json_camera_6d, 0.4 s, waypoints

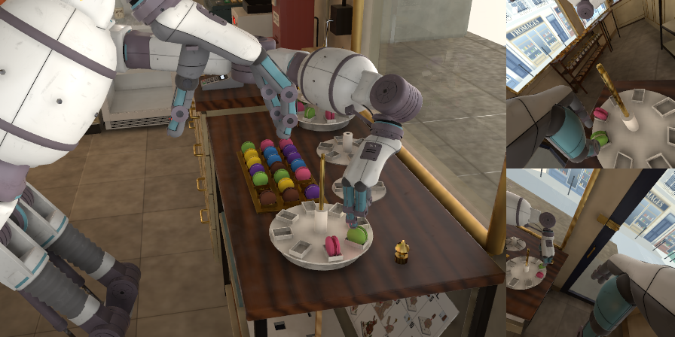R -32 -61 668, 3 88 48, 100 -4 1, 119, tips 21 -14 152, 30 130 154, 6 130 155. L 222 96 1051, 4 88 48, 53 -43 73, 15, tips 21 -33 153, 23 -83 155, 9 -54 87. Base. Camera 1563, -4 -88 -47
{"right": {"position": [-0.032, -0.061, 0.668], "rotation": [-0.031, -0.475, 0.879, 0.999, -0.040, 0.014], "gripper": 0.119, "thumb": [0.021, -0.014, 0.152], "index": [0.030, 0.130, 0.154], "middle": [0.006, 0.130, 0.155]}, "left": {"position": [0.222, 0.096, 1.051], "rotation": [-0.848, -0.221, 0.482, 0.528, -0.426, 0.735], "gripper": 0.015, "thumb": [0.021, -0.033, 0.153], "index": [0.023, -0.083, 0.155], "middle": [0.009, -0.054, 0.087]}, "base": [0.000, 0.000, 0.000]}

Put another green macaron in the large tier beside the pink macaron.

{"right": {"position": [-0.033, -0.062, 0.668], "rotation": [-0.031, -0.474, 0.880, 0.999, -0.040, 0.014], "gripper": 0.119, "thumb": [0.021, -0.014, 0.152], "index": [0.030, 0.130, 0.154], "middle": [0.006, 0.130, 0.155]}, "left": {"position": [0.206, 0.042, 1.120], "rotation": [-0.952, -0.113, 0.284, 0.304, -0.461, 0.834], "gripper": 0.015, "thumb": [0.021, -0.033, 0.153], "index": [0.023, -0.083, 0.155], "middle": [0.009, -0.054, 0.093]}, "base": [0.000, 0.000, 0.000]}
